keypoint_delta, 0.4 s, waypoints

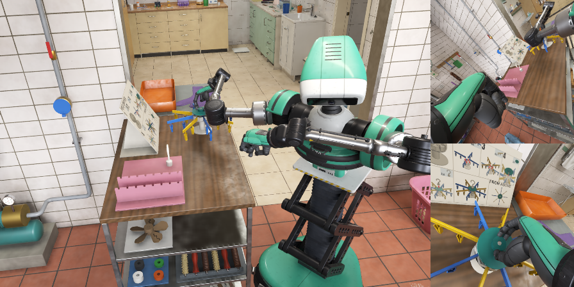R -104 771 1762, -13 98 -17, -88 -3 48, 28, tips 15 26 124, 24 69 126, 6 68 125, -10 43 56, -22 42 51. L 97 602 980, -26 93 25, 69 36 -63, 0, tips 21 -44 80, 17 -48 124, 6 -44 74, -10 -40 66, -22 -39 60. Base. Camera 907, -2 49 87, 100 4 0

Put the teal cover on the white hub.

R501514500487500507513501493t501508498i499495499m500498500r500500500l501500500 L500500500t500500500i500499500m500501500r500500500l500500500 B500500500
